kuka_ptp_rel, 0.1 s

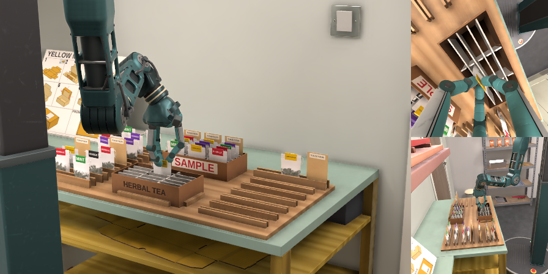R joints -42 6 103 -40 -103 -107, 368 170 95, -4 -1 -100, -72 69 2, 8, tips 0 -13 152, 11 6 152, -10 6 152. Torso joints 758. Base. Camera -599 -1185 614, 61 75 -27, 77 -64 -1

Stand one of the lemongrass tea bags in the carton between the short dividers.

GRIP(13.8)
SET_thumb({thumb_x 0.0, thumb_y 1.4, thumb_z -0.5})
